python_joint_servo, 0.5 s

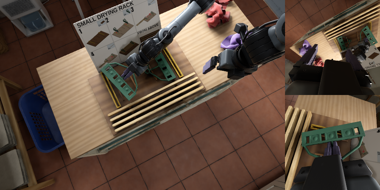R joints 18 11 -24 84 1 -59 1, 650 -176 994, 66 -2 -75, 29 -92 28, 7. L joints 119 31 -99 122 -74 23 -122, 385 73 1288, 2 -13 -99, 81 -58 9, 94. Torso joints 763. Base. Camera 732 174 1880, -12 -24 -96, -89 45 0
right.servo_j([0.320, 0.194, -0.416, 1.468, 0.023, -1.026, 0.025])
right.gripper.move(0.007)
left.servo_j([2.072, 0.536, -1.723, 2.131, -1.292, 0.398, -2.125])
left.gripper.move(0.094)
torso.move(0.763)
base.move(0.000, 0.000, 0.000)

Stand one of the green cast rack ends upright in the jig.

right.servo_j([0.489, 0.359, -0.601, 1.510, -0.207, -1.099, -0.286])
right.gripper.move(0.000)
left.servo_j([2.072, 0.536, -1.723, 2.130, -1.292, 0.397, -2.126])
